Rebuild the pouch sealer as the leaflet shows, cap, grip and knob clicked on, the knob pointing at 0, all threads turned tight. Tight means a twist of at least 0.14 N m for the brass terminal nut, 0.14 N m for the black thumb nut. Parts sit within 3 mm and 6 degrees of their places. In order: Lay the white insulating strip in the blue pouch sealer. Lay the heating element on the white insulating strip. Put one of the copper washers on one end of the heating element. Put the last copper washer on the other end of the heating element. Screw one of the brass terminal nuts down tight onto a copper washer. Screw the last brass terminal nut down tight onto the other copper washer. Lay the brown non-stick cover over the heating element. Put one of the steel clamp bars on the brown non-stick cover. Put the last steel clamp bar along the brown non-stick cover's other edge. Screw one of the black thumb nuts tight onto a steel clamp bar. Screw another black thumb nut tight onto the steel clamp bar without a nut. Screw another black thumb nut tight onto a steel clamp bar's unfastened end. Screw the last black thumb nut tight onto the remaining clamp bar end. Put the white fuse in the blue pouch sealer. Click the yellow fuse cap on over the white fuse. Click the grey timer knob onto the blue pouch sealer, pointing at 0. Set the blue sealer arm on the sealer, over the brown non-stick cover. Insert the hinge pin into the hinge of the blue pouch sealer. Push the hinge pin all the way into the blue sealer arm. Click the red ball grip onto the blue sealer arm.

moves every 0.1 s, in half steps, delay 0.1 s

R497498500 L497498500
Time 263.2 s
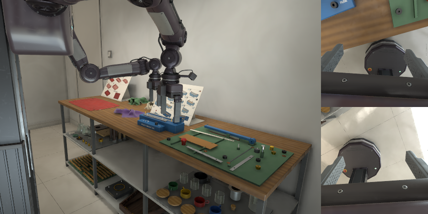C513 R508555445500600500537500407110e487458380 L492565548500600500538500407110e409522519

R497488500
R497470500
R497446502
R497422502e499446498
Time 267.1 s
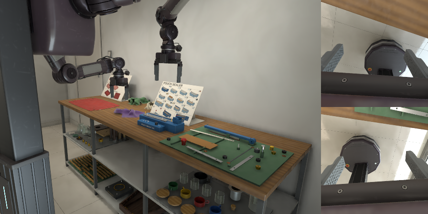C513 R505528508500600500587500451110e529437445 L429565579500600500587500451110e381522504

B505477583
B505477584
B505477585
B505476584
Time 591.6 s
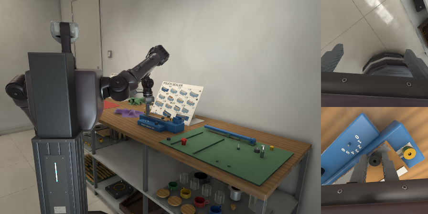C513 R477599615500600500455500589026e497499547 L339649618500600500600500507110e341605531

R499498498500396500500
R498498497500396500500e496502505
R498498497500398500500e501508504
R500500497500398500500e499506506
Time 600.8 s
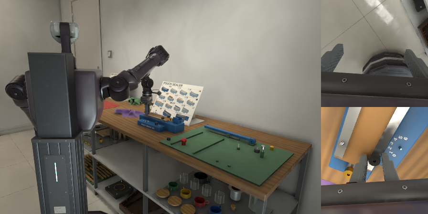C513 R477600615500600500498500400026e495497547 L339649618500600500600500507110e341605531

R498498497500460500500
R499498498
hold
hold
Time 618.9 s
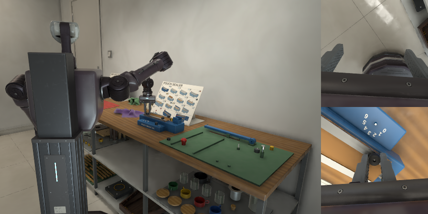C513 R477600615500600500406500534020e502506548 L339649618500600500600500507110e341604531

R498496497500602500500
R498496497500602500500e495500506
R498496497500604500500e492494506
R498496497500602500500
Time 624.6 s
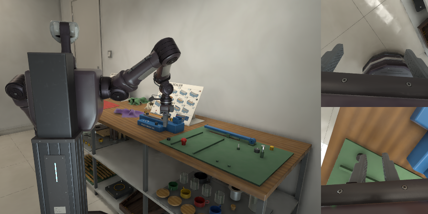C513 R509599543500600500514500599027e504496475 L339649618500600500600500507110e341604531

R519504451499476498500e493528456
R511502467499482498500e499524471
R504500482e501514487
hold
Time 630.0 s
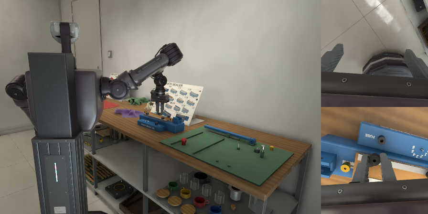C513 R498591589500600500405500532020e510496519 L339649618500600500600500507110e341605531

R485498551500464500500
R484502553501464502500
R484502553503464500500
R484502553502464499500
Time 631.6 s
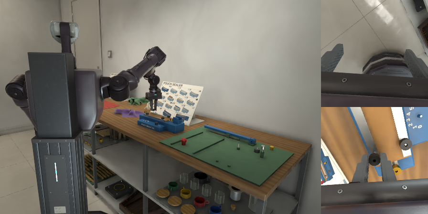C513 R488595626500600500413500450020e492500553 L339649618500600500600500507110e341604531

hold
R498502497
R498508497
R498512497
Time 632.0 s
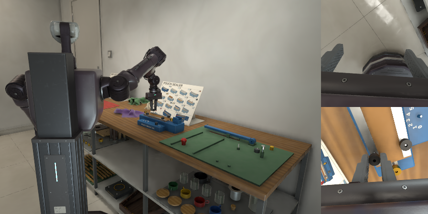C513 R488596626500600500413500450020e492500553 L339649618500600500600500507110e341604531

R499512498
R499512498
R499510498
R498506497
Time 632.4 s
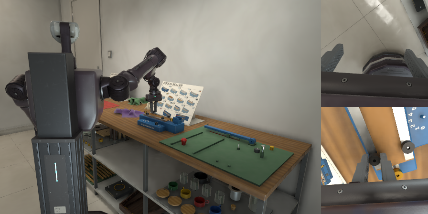C513 R488599626500600500413500451020e493501554 L339649618500600500600500507110e341604531

hold
hold
R498504497500544500500
R498504497500588500500
R498504497500602500500
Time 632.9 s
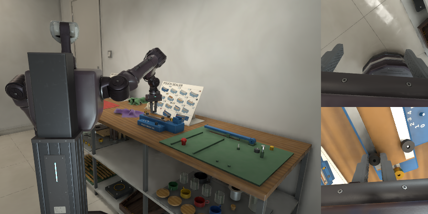C513 R488599626500600500402500481020e494503554 L339649618500600500600500507110e341604531

R498504497500604500500
R498504497500606500500
R498504497500606500500
R498504497500606500500
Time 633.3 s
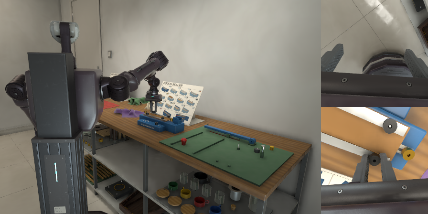C513 R488599626500600500417500556020e497507554 L339649618500600500600500507110e341604531

R498504497500606500500
R498504497500604500500e496504505
R498504497500604500500
R498504497500604500500e495502506
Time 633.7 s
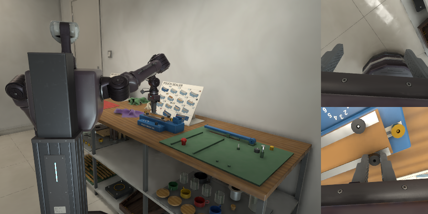C513 R488599626500600500481500598020e498509553 L339649618500600500600500507110e341605531

R498504497500606500500e494496505
R498504497500606500500
R498504497500604500500e498504507
R498504497500604500500
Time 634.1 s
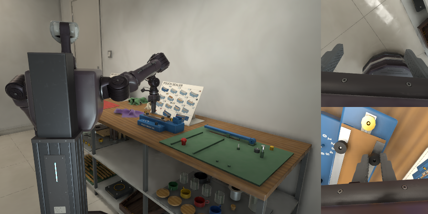C513 R488599626500600500548500588020e498508553 L339649618500600500600500507110e341604531

R498504497500606500500e495502506
R498504497500606500500
R498504497500606500500e495502506
R498504497500606500500
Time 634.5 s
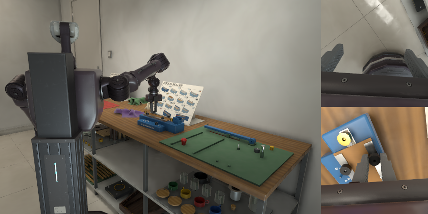C513 R488599625500600500596500527020e498508553 L339649618500600500600500507110e341604531

R498502497500604500500e495500506
R498502497500604500500
R498502497500598500500
R498502497500562500500
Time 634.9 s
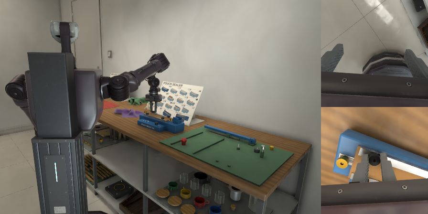C513 R488599625500600500588500452020e498509554 L339649618500600500600500507110e341604531

R498502497500522500500
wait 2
R498502497500500500510
R498502497500500500506
hold
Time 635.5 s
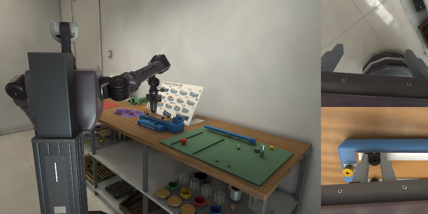C513 R488599625500600500577500437020e499510554 L339649618500600500600500507110e341604531

hold
R499500498
hold
R498498497500476500500
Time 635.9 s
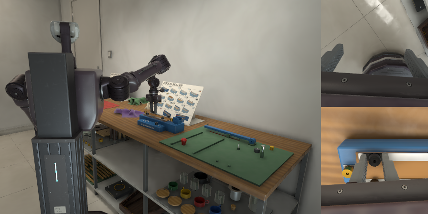C513 R488600626500600500577500437026e499510554 L339649618500600500600500507110e341604531

R498498497500436500500
R499498498500408500500
R499498498500398500500
R499496498500396500500
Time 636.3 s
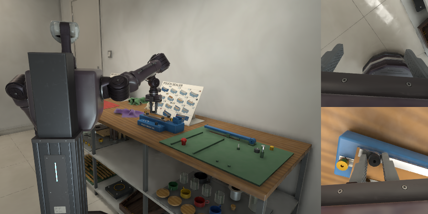C513 R488600625500600500599500483026e497507554 L339649618500600500600500507110e341604531

R498496497500396500500
R498498497502396499500
R499498498502398499500
R499496498500398500500
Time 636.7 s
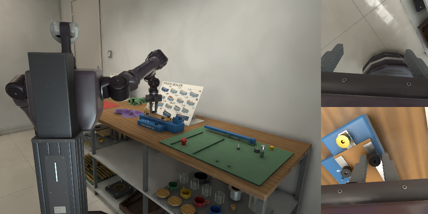C513 R488600625500600500581500558026e494502553 L339649618500600500600500507110e341604531

R499498498500396500500e488494507
R499498498500396500500e496506505
R500500497500398500500e496504505
R498498497500398500500e495502506
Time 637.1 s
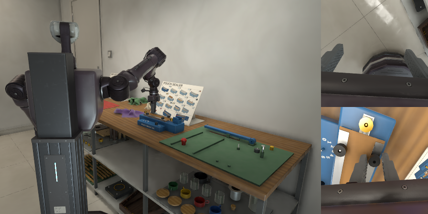C513 R488600626500600500517500599026e492501553 L339649618500600500600500507110e341605531

R498496497502396499500e498504507
R498498497502396499500
R499498498500398500500e493500508
R499498498500398500500e499508508
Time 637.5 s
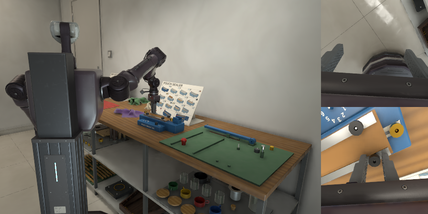C513 R488600625500600500442500581026e492500553 L339649618500600500600500507110e341604531

R499498498500398500500e499508506
R498498497502396499500e496504505
R498498497502396499500e496502505
R500498497500396500500e495502506
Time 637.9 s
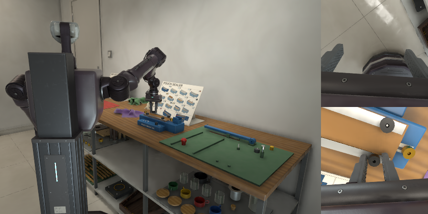C513 R487600626500600500401500517026e492501553 L339649618500600500600500507110e341604531

R499498498500398500500e496504508
R499498498500398500500e498506507
R498498497500396500500e495502506
R498498497500396500500e494500505
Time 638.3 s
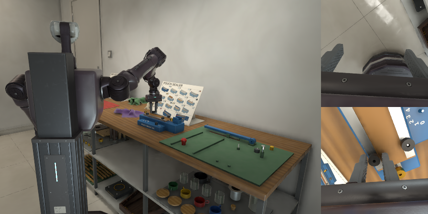C513 R488600626500600500418500442026e492501553 L339649618500600500600500507110e341604531

R498496497500398500500e495502506
R498498497500398500500e495504506
R499498498500396500500e492500506
R499498498502420499500
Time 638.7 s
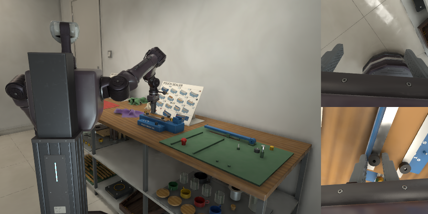C513 R488600625500600500483500401026e492500553 L339649618500600500600500507110e341605531

R498496497502462499500
hold
hold
R497498500500500500500
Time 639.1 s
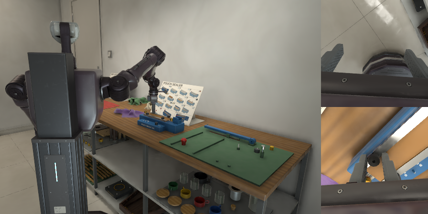C513 R488600625500600500510500400026e491499553 L339649618500600500600500507110e341605531

R497498500500500500474
hold
hold
hold
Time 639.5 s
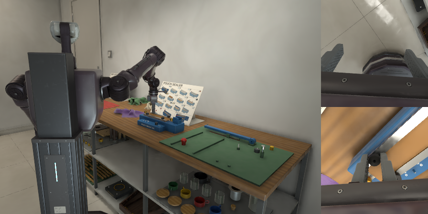C513 R487600626500600500510500400020e491499553 L339649618500600500600500507110e341605531

hold
hold
R499498498500524500500
R499498498500566500500
R499498498500594500500e516526505
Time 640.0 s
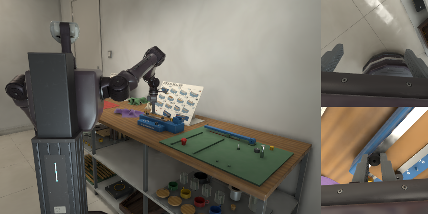C513 R487600626500600500487500401020e492501553 L339649618500600500600500507110e341605531

R499498498500602500500
R499498498500602500500
R498498497500602500500
R498498497500602500500
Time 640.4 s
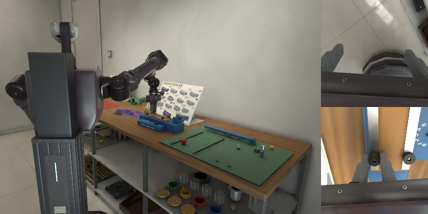C513 R488600626500600500421500439020e496505554 L339649618500600500600500507110e341604531

R498498497500604500500e511526505
R499498496500604500500e505518504
R498498497501604502500
R498498497500602500500e495500506
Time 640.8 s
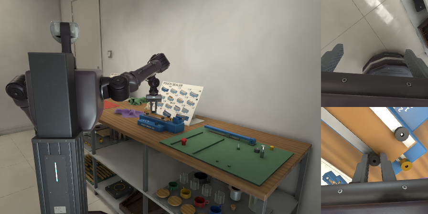C513 R488600626500600500401500513020e498509553 L339649618500600500600500507110e341605531

R498498497500602500500
R498498497500604500500e495502506
R498498497500604500500e494500505
R498498497500602500500e494498505
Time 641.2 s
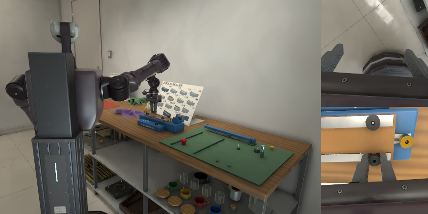C513 R488600626500600500447500585020e498508554 L339649618500600500600500507110e341605531

R498498497500602500500
R498498497500604500500e496502505
R498498497500604500500e492496506
R496498498500604500500
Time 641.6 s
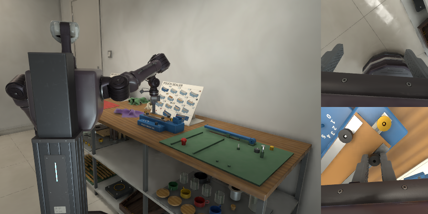C513 R488600626500600500512500599020e498508554 L339649618500600500600500507110e341604531

R496498498500604500500e495504506
R496498498500602500500
R496496498500602500500e494498505
R496496498501604502500
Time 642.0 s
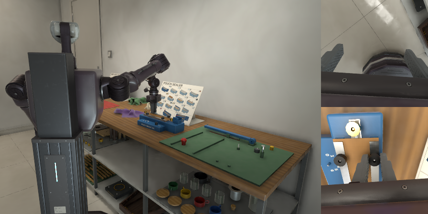C513 R488600625500600500585500553020e498508554 L339649618500600500600500507110e341604531

R496496498500604500500e495500504
R497496500500604500500e494498505
R497496500500602500500e495500504
R497496500500602500500
